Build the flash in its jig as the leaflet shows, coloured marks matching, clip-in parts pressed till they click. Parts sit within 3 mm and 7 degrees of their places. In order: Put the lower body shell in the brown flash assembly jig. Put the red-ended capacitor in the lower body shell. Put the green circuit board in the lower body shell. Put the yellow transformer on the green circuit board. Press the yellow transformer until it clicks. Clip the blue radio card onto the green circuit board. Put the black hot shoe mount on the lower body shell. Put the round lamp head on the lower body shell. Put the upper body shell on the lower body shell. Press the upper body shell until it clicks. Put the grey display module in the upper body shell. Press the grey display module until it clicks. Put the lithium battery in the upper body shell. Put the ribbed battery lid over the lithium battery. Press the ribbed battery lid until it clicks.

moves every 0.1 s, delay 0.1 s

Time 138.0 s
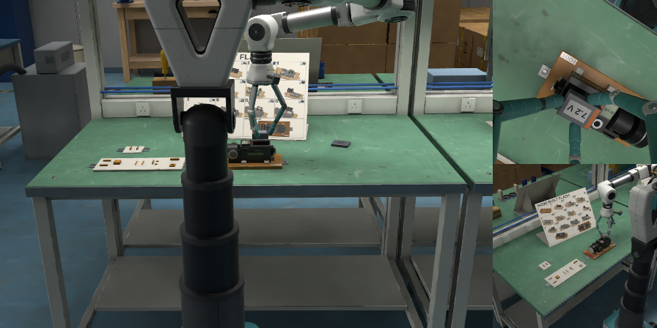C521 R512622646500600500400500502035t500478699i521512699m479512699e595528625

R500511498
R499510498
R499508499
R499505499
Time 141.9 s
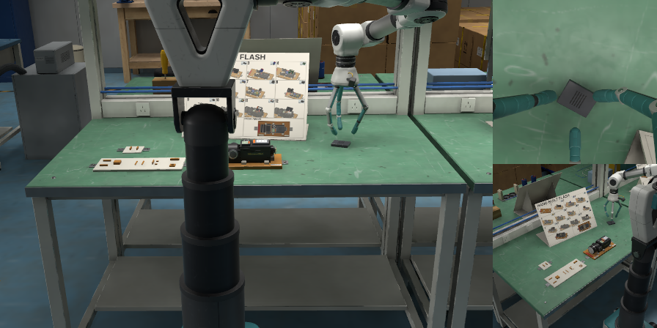C521 R577634684500600499409501541054t500467699i529517699m471517699e609527608

hold
hold
hold
R498503499t500495500i505503500m495502500
R498509499
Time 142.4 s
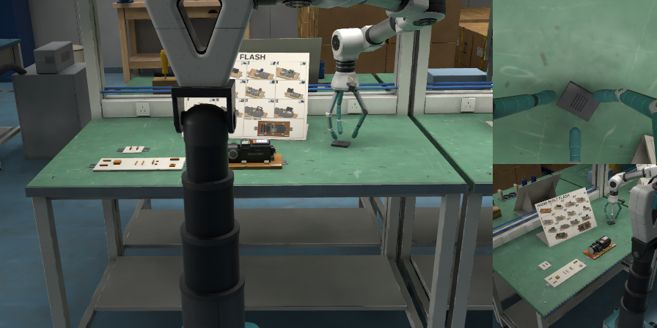C521 R578636684501600500409501541054t500467699i529517699m471517699e608528608

R498514499t500496500
R498516499501501501500
R499513499
R499510499
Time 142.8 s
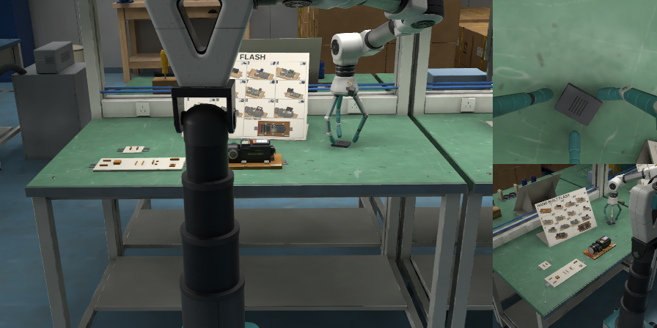C521 R577641684500600500409500541064t500462699i533519699m467519699e608530608

R499505499500500500500
hold
hold
hold
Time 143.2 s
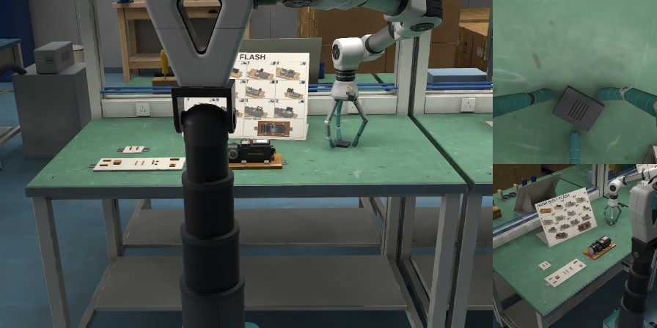C521 R577643684500600500409500541064t500462699i533520699m467519699e607531609

Rt500505500i495497500m504498500
Rt500511500i491494500m509495500
Rt500512500i490494500m510495500
Rt500502500i497498500m502499500
Rt500505498i492495498m507496498
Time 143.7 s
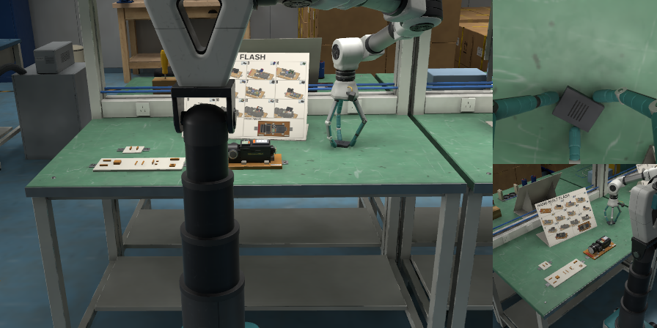C521 R577643684500600500409500541047t500472699i527516700m474515699e607531609

Rt500509498i487492497m512493497
R499494499t500509498
R498484499i487493497m512494497
R497467499500499500500i488494497
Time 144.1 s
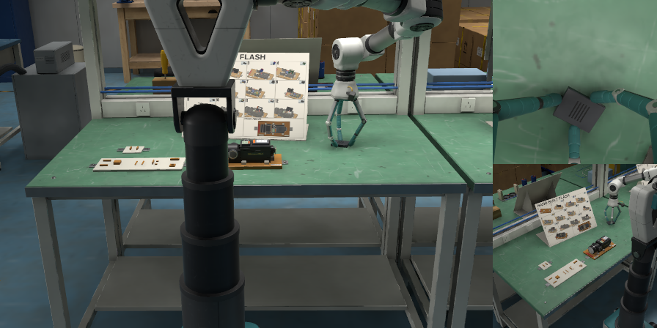C521 R577642684500600500409500541042t500475699i525514699m475513699e607530608

R493449497500497500500
R482440491500494500500
R466441482500491500500
R449454473500489500500e506481494
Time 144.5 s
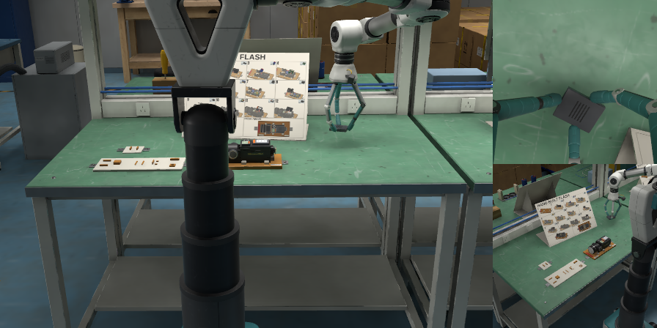C521 R573625681500600501407499536042t500475699i525514699m475513699e611524605

R437471467500488499500
R429486463499488500500
R426495462499487500500i487495497m512495497
R426498461499487500500
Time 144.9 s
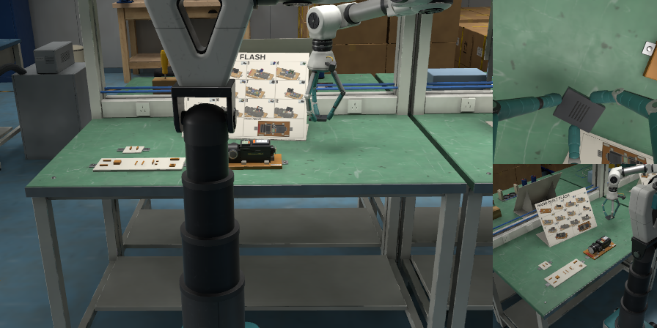C521 R552617669500600501403500523042t500475699i525514699m475513699e610521607

R426499461499487500500
R429499462499488500500e483508526
R433500465499490500500e481508528
R440501469500492500500e480506528
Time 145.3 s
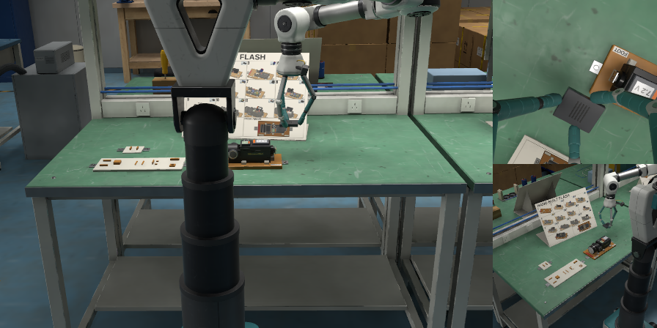C521 R529618656501600501400501509042t500475699i525514699m475513699e604524615

R448503473500494501500
R459506478499496501500
R470510483499497501500
R481509489
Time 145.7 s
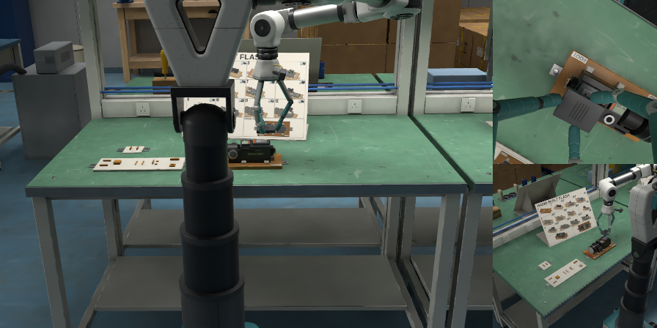C521 R513620647500600500400500503042t500475699i525514699m475513699e597527623

R490506494i487495497m513496497
hold
hold
hold
R500502499
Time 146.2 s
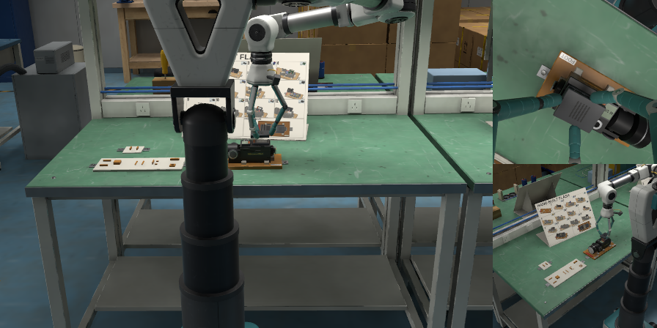C521 R512621646499600500400499502042t500475698i525515699m475514699e596528624

R501506499
R501509499
R501509499500500501500
R500508500
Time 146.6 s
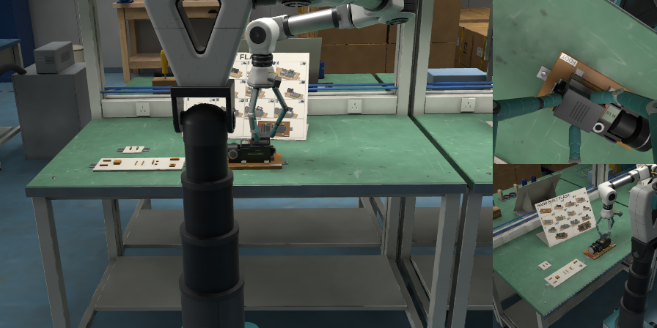C521 R512624646499600500400499502042t500475698i525515699m475514699e596530624

R500507500
R500505500
R499504499
hold
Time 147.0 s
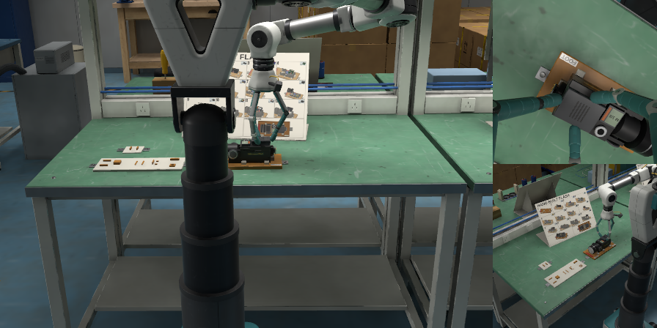C521 R513626646498600500400498502042t500475698i525515699m476514699e596531623

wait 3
Rt500503500i493498499m507498499
Rt500501500i500500501m500500501
Rt500499500i501500500m499500500
Rt500498500i501501500m499501500
Rt500497500i501501499m499501499
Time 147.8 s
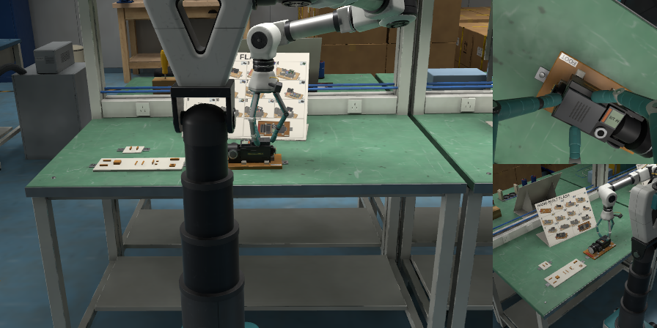C521 R513626646498600500400498502046t500474699i527515700m474515699e596531623

Rt500497500i502501500m498501500
Rt500492500i506503500m494503500
Rt500492500i505503500
Ri503502500
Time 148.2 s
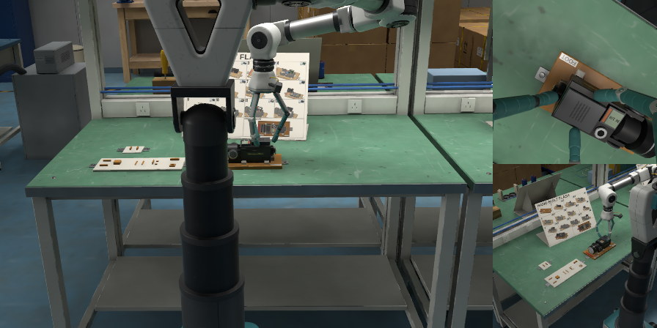C521 R513627646498600500400498503059t500465699i532518700m469518699e596531623

Rt500497501
R499497499
R499493499
R499490499
R499488499
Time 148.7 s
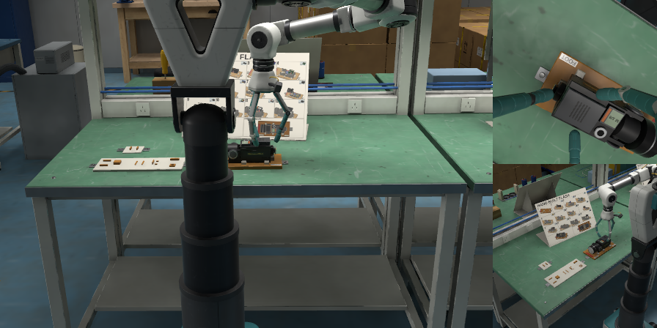C521 R513626646498600500400498502062t500462700i532519700m468518699e596530623

R499490500
R499493500
hold
R499498499
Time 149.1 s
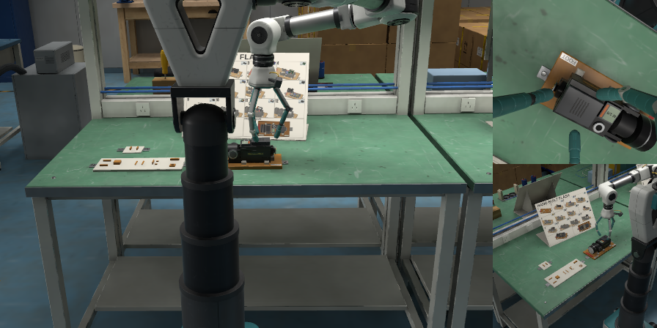C521 R513623646498600500400498502062t500462700i532519700m468518699e596529623

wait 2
R498499499t500506500i495497500m505498500
R497500499500499499500t500512500i490494500m509495500
R496500499t500513500i489494500m510494500
R495500499t500513500i489494500m510494500
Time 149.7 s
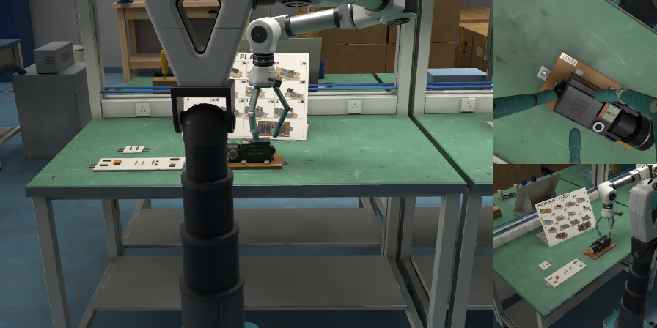C521 R513623646499600500400499502046t500472700i525515700m474515699e596529624

R495500499500500499500t500506500i495497500m508495500
R496501499t500504500i495497500m504498500
R497504499t500502499i498499499m501500500
R498506499t500507498i493496498m505497498
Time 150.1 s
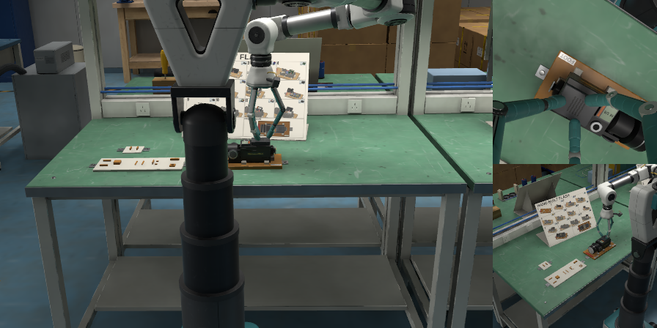C521 R511623646500600500400500502026t500481700i517510700m483510699e595530625

R498508499t500501500i499500500m501499500
R499507499t500498501
R499508499i503502502m499501502
R499508499t500496502
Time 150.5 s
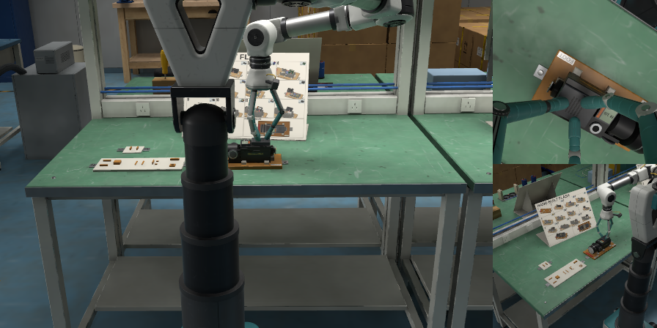C521 R511625646500600500400500502020t500484699i513507698m485508698e594531625

Ri504503502
Rt500495502
R500505499i505504502m498503502
R500503499e501498499
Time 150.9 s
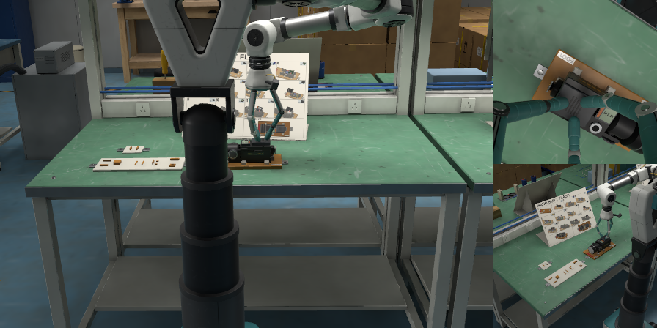C521 R511625646500600500400500502020t500484699i514507698m485508699e594531625

R500502499t500494502
Ri506505503m497504503
Rt500494501
Rt500494501i505504502
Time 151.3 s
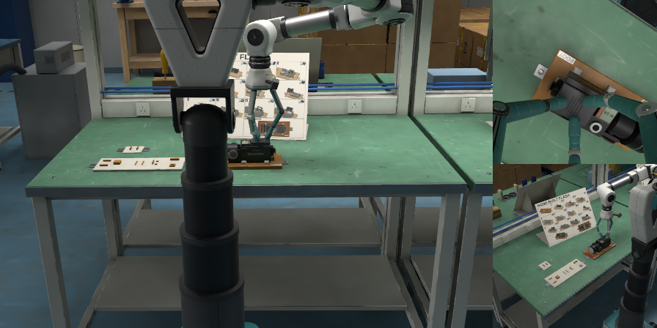C521 R511624647500600500400500502023t500481700i516509700m486508700e594530625

Rm496504502
Rt500498501m495504502
R499497498t500493500i510506501m490507501
R499486498t500486500i516510501m483511501
R501469495t500481500i521513500m477514500
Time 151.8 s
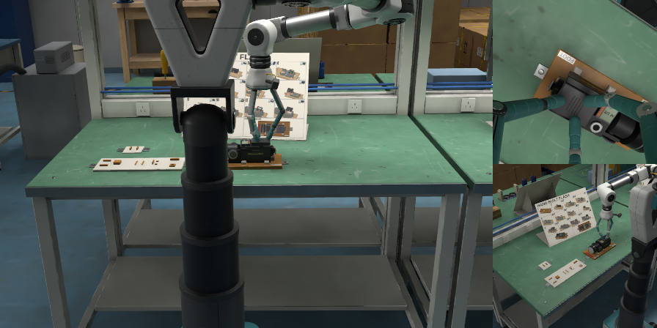C521 R511624646500600500400500502036t500475700i521513700m481512700e594529625

R505451488t500486500i514508499
R511446479t500489500i509505499m489505499
R516454470t500488499i508504499m491504499
R518468467t500486500i511506500m489506500e523481473
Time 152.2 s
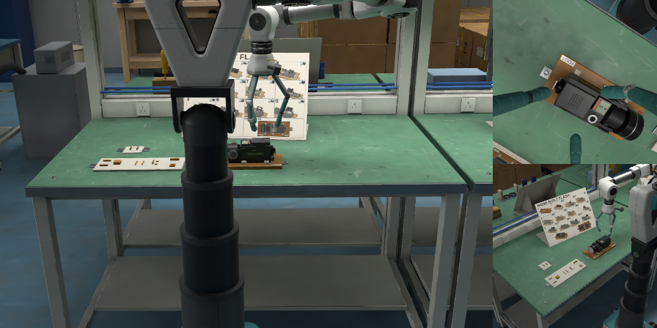C521 R514610643500600500400500502079t500455700i539523700m460523700e600522621

R517480469t500486500i512506500m489506500
R512488477t500492500
hold
hold
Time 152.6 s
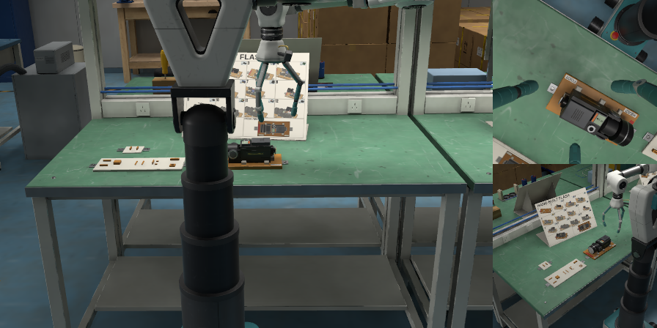C521 R520603633500600500400500502107t500440700i552530700m448530700e606519615

hold
R499499499
hold
hold
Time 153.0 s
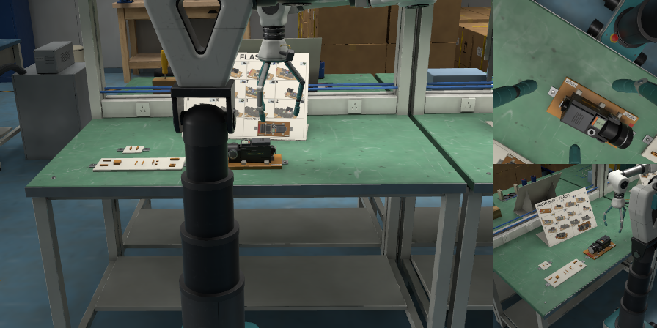C521 R520603633500600500400500502108t500440700i552530700m448530700e606519615

hold
hold
hold
hold
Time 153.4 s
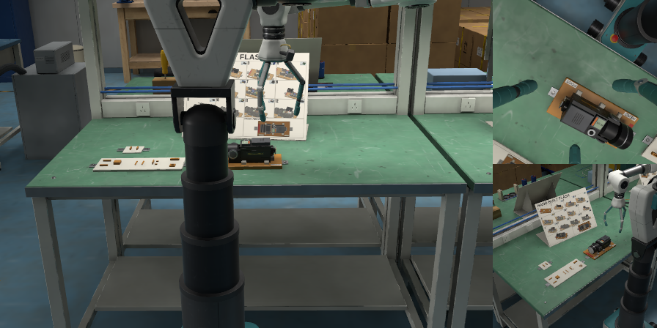C521 R520603633500600500400500502108t500440700i552530700m448530700e606519614

hold
hold
hold
hold
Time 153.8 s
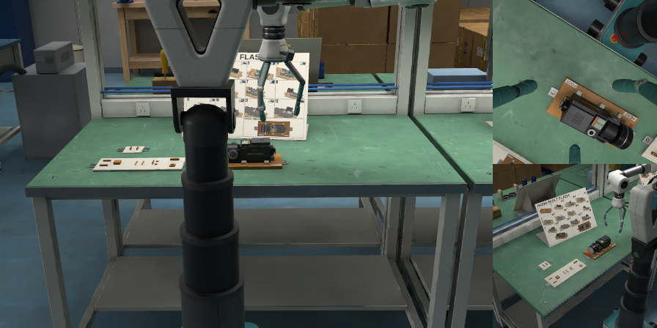C521 R520603633500600500400500502108t500440700i552530700m448530700e606519614

done
